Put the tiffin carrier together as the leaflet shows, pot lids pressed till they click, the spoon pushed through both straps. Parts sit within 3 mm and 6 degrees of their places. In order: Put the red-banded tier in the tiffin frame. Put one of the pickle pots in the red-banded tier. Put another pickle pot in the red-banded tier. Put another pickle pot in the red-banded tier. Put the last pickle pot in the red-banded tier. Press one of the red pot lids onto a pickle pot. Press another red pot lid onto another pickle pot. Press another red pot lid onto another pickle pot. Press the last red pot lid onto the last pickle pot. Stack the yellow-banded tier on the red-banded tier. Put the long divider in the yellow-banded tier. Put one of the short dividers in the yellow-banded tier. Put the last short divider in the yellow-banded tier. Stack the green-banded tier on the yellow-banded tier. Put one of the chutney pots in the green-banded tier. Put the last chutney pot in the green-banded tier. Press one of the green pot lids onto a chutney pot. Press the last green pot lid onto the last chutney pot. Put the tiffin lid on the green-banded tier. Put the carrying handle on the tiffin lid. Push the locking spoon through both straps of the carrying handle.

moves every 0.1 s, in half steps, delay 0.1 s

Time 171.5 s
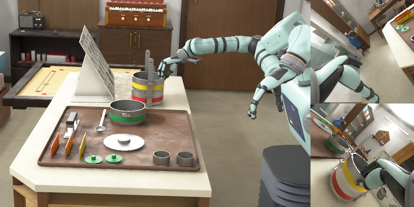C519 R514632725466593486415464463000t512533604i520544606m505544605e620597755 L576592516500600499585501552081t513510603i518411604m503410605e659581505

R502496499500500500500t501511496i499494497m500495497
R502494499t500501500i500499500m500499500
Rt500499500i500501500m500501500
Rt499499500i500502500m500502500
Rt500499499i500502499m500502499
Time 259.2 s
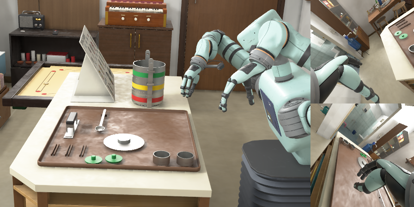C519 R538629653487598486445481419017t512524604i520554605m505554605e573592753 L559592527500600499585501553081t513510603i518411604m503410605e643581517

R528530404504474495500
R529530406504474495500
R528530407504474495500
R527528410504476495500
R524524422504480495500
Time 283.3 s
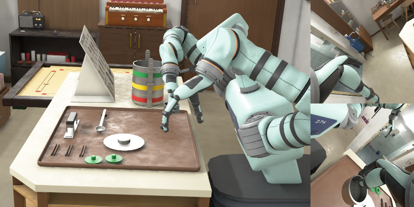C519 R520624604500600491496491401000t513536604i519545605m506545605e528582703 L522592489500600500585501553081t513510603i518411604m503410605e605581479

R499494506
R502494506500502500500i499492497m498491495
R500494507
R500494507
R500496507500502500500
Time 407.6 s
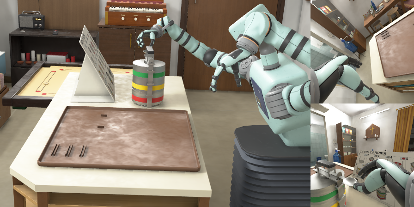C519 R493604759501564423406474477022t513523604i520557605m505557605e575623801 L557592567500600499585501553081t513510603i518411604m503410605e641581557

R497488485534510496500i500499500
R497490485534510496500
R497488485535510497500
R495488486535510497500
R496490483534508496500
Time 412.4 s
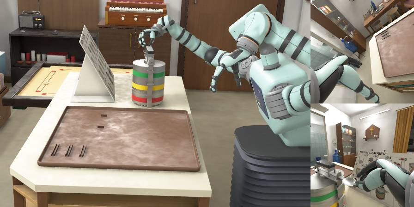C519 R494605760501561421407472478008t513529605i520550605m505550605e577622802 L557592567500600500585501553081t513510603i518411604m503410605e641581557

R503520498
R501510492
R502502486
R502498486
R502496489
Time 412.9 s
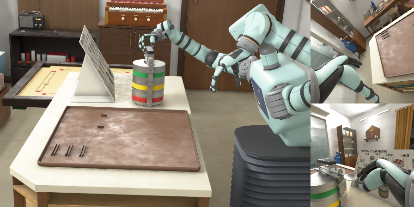C519 R494609759502558419407472477008t513529605i520550605m505550605e578626802 L557592567500600499585501553081t513510603i518411604m503410605e641581557

R501496492502498499500
R501498494503496500500
hold
hold
R503496500
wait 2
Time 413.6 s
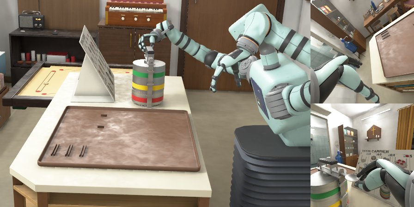C519 R494608757503559420407472476008t513529605i520550605m505550605e577626801 L557592567500600499585501553081t513510603i518411604m503410605e641581557

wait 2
R500496497500498500500
R498496497500496500500
R499498498500494500500
R499496498
R500496500500498500500
hold
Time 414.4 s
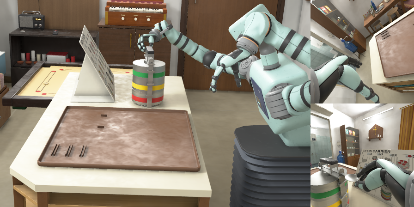C519 R493609757506559420408472472008t513529605i520550605m505550605e575626800 L557592567500600499585501553081t513510603i518411604m503410605e641581557

hold
hold
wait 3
R500498497500498500500
R500498497500496500500
R500496497500496500500
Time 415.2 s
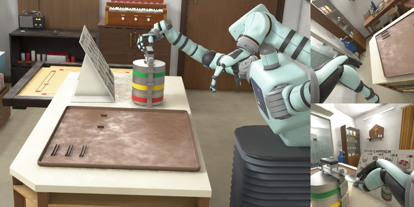C519 R493609757507559420408472471008t513529605i520550605m505550605e574626800 L557592567500600499585501553081t513510603i518411604m503410605e641581557

R500496497
R500496497500498500500
R502496499t500501500
hold
hold
hold
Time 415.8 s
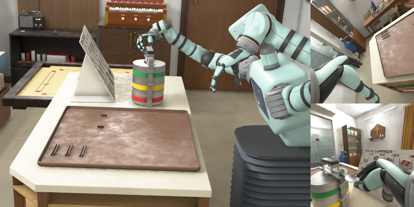C519 R492608757509559420409472469009t512528605i520550605m505550605e573626799 L557592567500600499585501553081t513510603i518411604m503410605e641581557

Rt501502499
hold
hold
hold
hold
R505498497498502501500
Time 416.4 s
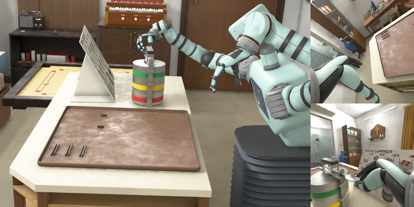C519 R492608757509559420409472469007t513530604i520550605m505550605e573626799 L557592567500600499585501553081t513510603i518411604m503410605e641581557

R505498497498504501500t501500500
R504498499
R504500499497502500500
hold
R503498498497500500500
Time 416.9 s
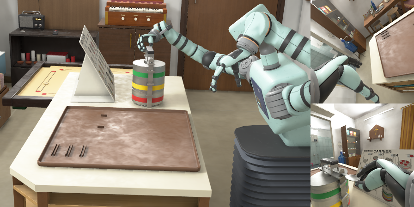C519 R493609757507558419408472472008t513530604i520550605m505550605e574627799 L557592567500600499585501553081t513510603i518411604m503410605e641581557

Rt500500501
hold
hold
hold
hold
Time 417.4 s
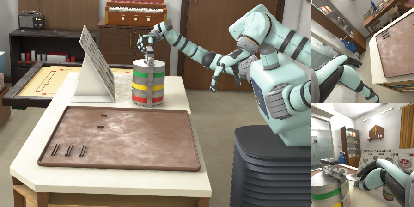C519 R493609756507557418408472472008t513529605i520550605m505550605e574627800 L557592567500600499585501553081t513510603i518411604m503410605e641581557

Rt500500499
hold
Rt499500499
hold
hold
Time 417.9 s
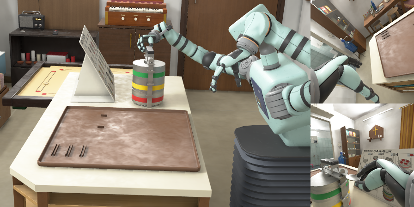C519 R493609756507557418408472472008t513529604i520550605m505550605e574627800 L557592567500600499585501553081t513510603i518411604m503410605e641581557

hold
R502498499498500501500t501500500
Re491512494
R503500498497500500500
hold
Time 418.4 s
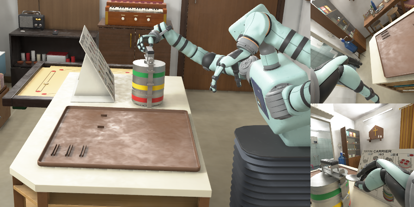C519 R493609756507556417408471472008t513529604i520550605m505550605e574628799 L557592567500600499585501553081t513510603i518411604m503410605e641581557

hold
hold
hold
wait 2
R502496496
R504496495
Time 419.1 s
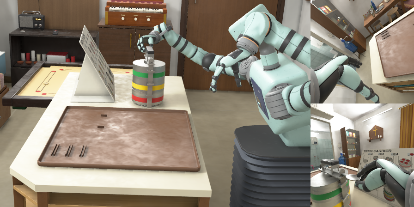C519 R493609756508555417408471473008t513529604i520550605m505550605e574629799 L557592567500600499585501553081t513510603i518411604m503410605e641581557

R504496495
R502496496501500502500
R502496496
hold
R503496498
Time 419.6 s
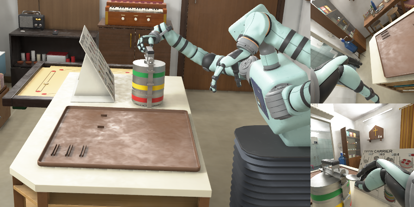C519 R493609755507556417408471472008t513529604i520550605m505550605e574629799 L557592567500600499585501553081t513510603i518411604m503410605e641581557

hold
hold
R502496496502502499500
R503496493
R506496491503500500500
R505496489
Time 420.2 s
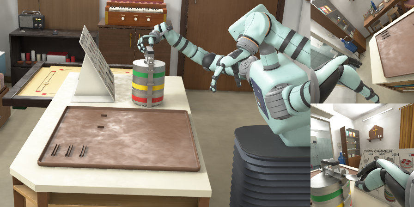C519 R493609754507556418408471473008t513529604i520550605m505550605e574629799 L557592567500600499585501553081t513510603i518411604m503410605e641581557

R503496490500502500500
R503496493
hold
hold
hold
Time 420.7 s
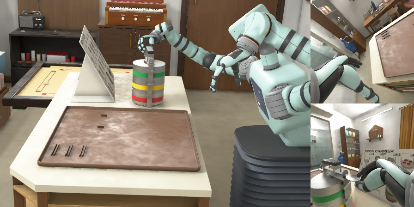C519 R493609752506557418408472473008t513529604i520550605m505550605e575629800 L557592567500600499585501553081t513510603i518411604m503410605e641581557

R501496509
R502496520
R504496529
R507492534t500496500i500503500m500504500
R519486533t500491500i500509500m500509500e500502500
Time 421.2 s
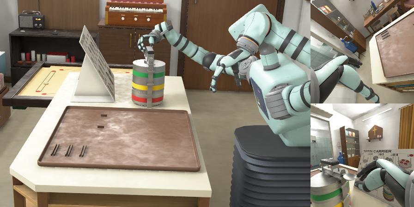C519 R493609756506557418408472473008t513529604i520550605m505550605e575628800 L557592567500600500585501553081t513510603i518411604m503410605e641581557

R534482530t500486500i500514500m500514500e508508504
R550478526t500483500i500518500m500517500e525506512
R564476518t500481500i500519500m500518500e535510515
R571474514i500513500m500513500e540508516
R569478510
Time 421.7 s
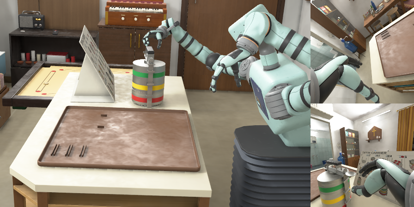C519 R503604765505557418408471474044t513511604i520569605m505568605e581630803 L557592567500600500585501553081t513510603i518411604m503410605e641581557

R558482506
R544486503
R528490502
R517492500
hold
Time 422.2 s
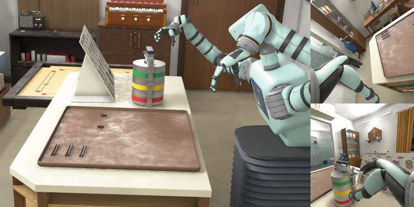C519 R516601768505557418408471474060t513503604i520575605m505575605e590630807 L557592567500600500585501553081t513510603i518411604m503410605e641581557

R504496499
hold
hold
hold
hold
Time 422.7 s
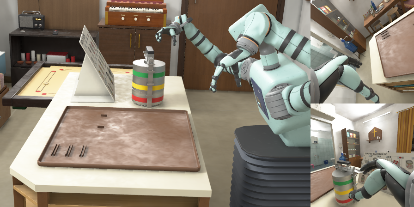C519 R517600768506557418408472473060t513503604i520575605m505575605e591630807 L557592567500600499585501553081t513510603i518411604m503410605e641581557

hold
hold
hold
hold
hold
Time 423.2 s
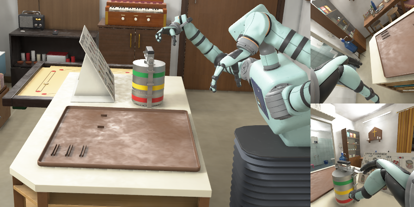C519 R517600768506557418408472473060t513503604i520575605m505575605e591630807 L557592567500600499585501553081t513510603i518411604m503410605e641581557

done
